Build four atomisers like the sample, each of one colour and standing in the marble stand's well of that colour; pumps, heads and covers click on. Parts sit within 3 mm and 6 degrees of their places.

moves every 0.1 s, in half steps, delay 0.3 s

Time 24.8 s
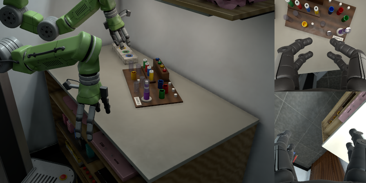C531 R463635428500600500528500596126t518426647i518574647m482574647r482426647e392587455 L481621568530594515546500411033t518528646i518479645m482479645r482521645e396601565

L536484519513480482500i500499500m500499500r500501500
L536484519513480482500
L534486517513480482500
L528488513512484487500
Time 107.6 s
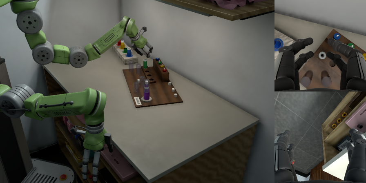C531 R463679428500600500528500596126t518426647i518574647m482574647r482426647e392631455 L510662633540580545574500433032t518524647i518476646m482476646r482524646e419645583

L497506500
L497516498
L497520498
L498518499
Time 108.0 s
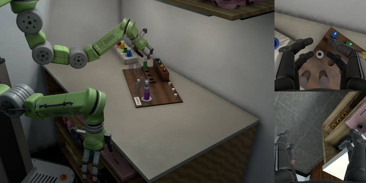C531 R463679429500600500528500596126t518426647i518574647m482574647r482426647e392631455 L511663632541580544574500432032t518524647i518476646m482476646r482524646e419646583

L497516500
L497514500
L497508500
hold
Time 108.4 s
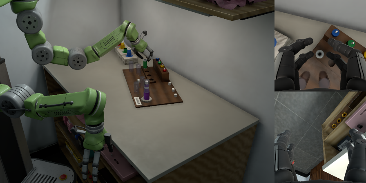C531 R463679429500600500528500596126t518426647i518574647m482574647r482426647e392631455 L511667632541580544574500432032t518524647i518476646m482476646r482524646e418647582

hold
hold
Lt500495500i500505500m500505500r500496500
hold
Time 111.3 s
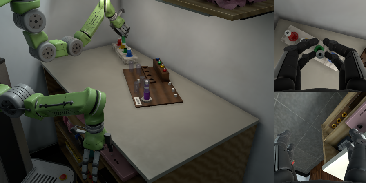C531 R463679429500600500528500596126t518426647i518574647m482574647r482426647e392631455 L477650680541580544573499432006t518512645i518489644m482483646r482517646e407640604

Lt500501500i500499500m500510496r500490496
Lt500506502i500491503m500502499r500498499
L504498505
L514500515t500501500i500499500m500509497r500492497
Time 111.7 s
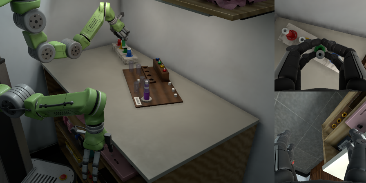C531 R463679429500600500528500596126t518426647i518574647m482574647r482426647e392631455 L477652680541580544573500432000t518508643i518495642m482484646r482517646e406642603

L515502516t500494498i500509496m500515494r500485495
L509502511i500510496r500485495
L502506504
L499512502i500503499
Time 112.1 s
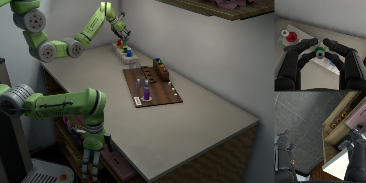C531 R463679429500600500528500596126t518426647i518574647m482574647r482426647e392631455 L479653682541580544573500432003t518511644i518491643m482484646r482517645e408641605

L498528499t500504502i500494503m500505499r500495499
L498548499t500506502i500491503m500503499r500498499
L497552498t500504501i500494502m500505498r500495498
L497536498t500497499i500504498m500512496r500488496
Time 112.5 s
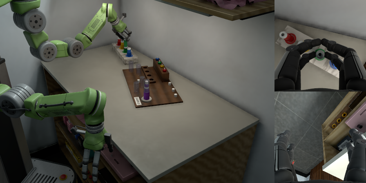C531 R463679429500600500528500596126t518426647i518574647m482574647r482426647e392631455 L480655683541580544573500432000t518508643i518495642m482484646r482517646e408641605

L497516498t500493497i500510496m500515494r500485494
hold
Li500505498
Lt500501501i500499501m500511497r500490497
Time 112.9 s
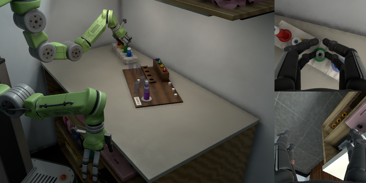C531 R463679429500600500528500596126t518426647i518574647m482574647r482426647e392631455 L480664683541580544573500432000t518509644i518493642m482484646r482517646e406646603

Lt500506503i500491504m500503500r500498500
Lt500507502i500491503m500502499r500499500
Lt500509502i500489503m500498500r500502500
Lt500510501i500489502m500494500r500505500
Lt500509501i500490501m500493500r500506500
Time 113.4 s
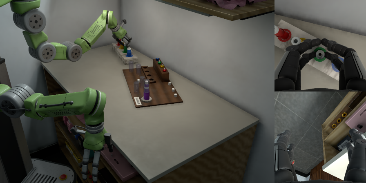C531 R463679429500600500528500596126t518426647i518574647m482574647r482426647e392631455 L480665683541580544573500432001t518510644i518493643m482483646r482517646e406646603

Li500493501r500505501
Lm500497500
hold
hold
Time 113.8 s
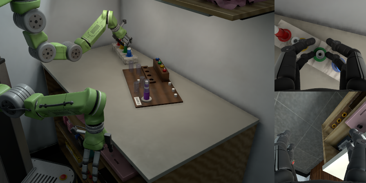C531 R463679429500600500528500596126t518426647i518574647m482574647r482426647e392631455 L480665683541580544573500432026t518522646i518480646m482479646r482522646e406646603

L498476499t500499500r500499500
L503456492m500500501
L520450465
L540460435m500501500
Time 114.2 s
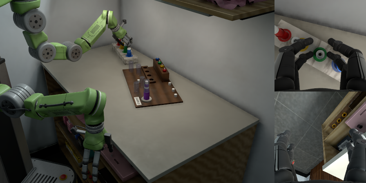C531 R463679429500600500528500596126t518426647i518574647m482574647r482426647e392631455 L480664683541580544573500432032t518524647i518476647m482476646r482524647e406645603

L554472416
L557482411
L559488409
L557490411
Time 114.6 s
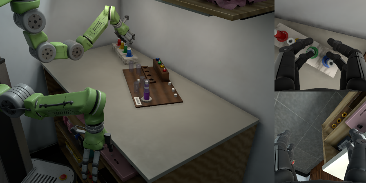C531 R463679429500600500528500596126t518426647i518574647m482574647r482426647e392631455 L487655672541579545573500432031t518523647i518476647m482476647r482523647e410643600

L557494411
L557496411
L559498409
L556498410
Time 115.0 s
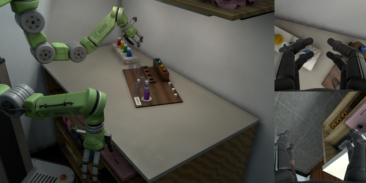C531 R463679429500600500528500596126t518426647i518574647m482574647r482426647e392631455 L498654656541580545573500432031t518523647i518476647m482477646r482523647e414642594

L556500410
L556500410
L557502411498500499500
L557504411
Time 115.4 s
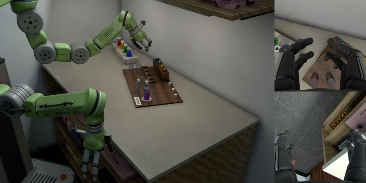C531 R463679429500600500528500596126t518426647i518574647m482574647r482426647e392631455 L510654638541580545574500432031t518523647i518476647m482477646r482523647e420641587

L557506411
L556510410
L556514410
L554516416
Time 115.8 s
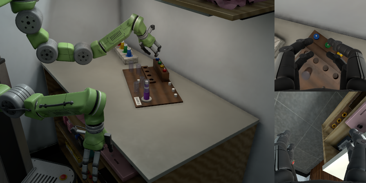C531 R463679429500600500528500596126t518426647i518574647m482574647r482426647e392631455 L524655617541580544574500432031t518523647i518476647m482477646r482523647e429638577

L542520432
L528522454
L511514478
L502504494
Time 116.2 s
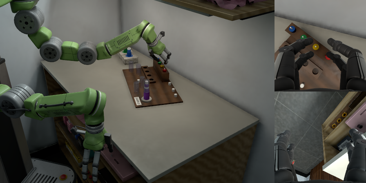C531 R463679428500600500528500596126t518426647i518574647m482574647r482426647e392631455 L534658602541580545574500432031t518523647i518476647m482477646r482523647e435635571

L497498500
L497498500500500500500
hold
L497500500
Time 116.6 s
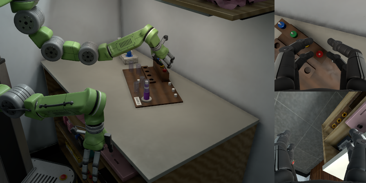C531 R463679429500600500528500596126t518426647i518574647m482574647r482426647e392631455 L537661597541580544574500432031t518523647i518476647m482477646r482523647e437634568

L497508500
L496516502
L497518500
L497516500
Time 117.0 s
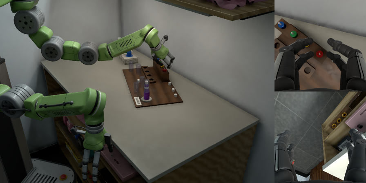C531 R463679428500600500528500596126t518426647i518574647m482574647r482426647e392631455 L537661598541580544574500432031t518523647i518476647m482477646r482523647e437634568

L497516500
L497514500
L497508500
hold
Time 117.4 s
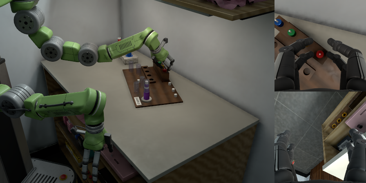C531 R463679429500600500528500596126t518426647i518574647m482574647r482426647e392631455 L537666598541580544574500432031t518523647i518476647m482477646r482523647e437636569

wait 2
L498498499t500495500i500505500m500505500r500494500
hold
Lt500495500i500506500m500505500r500494500
Lt500495500i500506500m500505500r500495500
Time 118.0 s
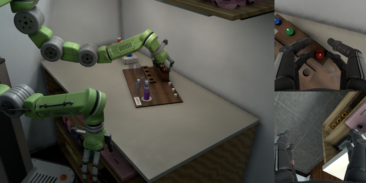C531 R463679429500600500528500596126t518426647i518574647m482574647r482426647e392631455 L537667598541580544574500432031t518523647i518476647m482477646r482523647e436636569

Lt500499500i500502500m500501500r500498500
Lt500496499i500506498m500506498r500493498
Lt500493497i500511495m500512495r500487495
Lt500490496i500515494m500516494r500483493
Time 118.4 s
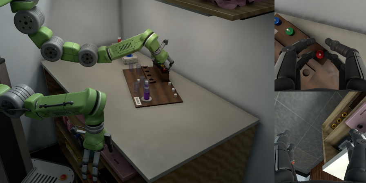C531 R463679429500600500528500596126t518426647i518574647m482574647r482426647e392631455 L537667598541580544574500432017t518516647i518483647m482482647r482517647e437636569

L497486500i500511495m500516494r500484493
L497464500
L496434502t500501500i500499500m500511496r500489495
L495406504t500506502i500491503m500503499r500497499
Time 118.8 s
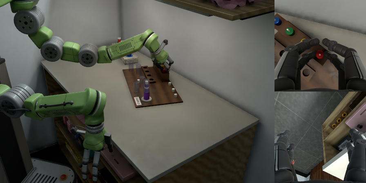C531 R463679429500600500528500596126t518426647i518574647m482574647r482426647e392631455 L537667598541580544574500432000t518508643i518495642m482484646r482515646e437636569

L482408524500498500500
L460432558500494500500t500501500i500499500m500509497r500490496
L443464585500492500500t500494497i500509496m500515494r500484493
L438474596500492500500t500493497i500510496m500516494
